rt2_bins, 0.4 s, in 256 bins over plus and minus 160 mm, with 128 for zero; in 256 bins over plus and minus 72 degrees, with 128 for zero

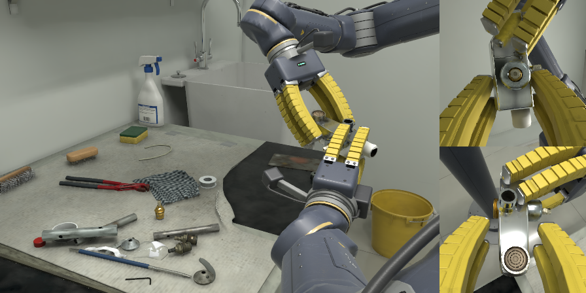R 413 -6 260, -60 31 -73, 59 80 -14, 52. L 369 18 254, -3 -96 27, -1 27 96, 38. Camera 311 674 493, 39 -85 -36, -91 -42 1

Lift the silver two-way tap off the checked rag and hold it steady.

0 149 118 151 128 128 129 136 128 128 128 128 128 128 190
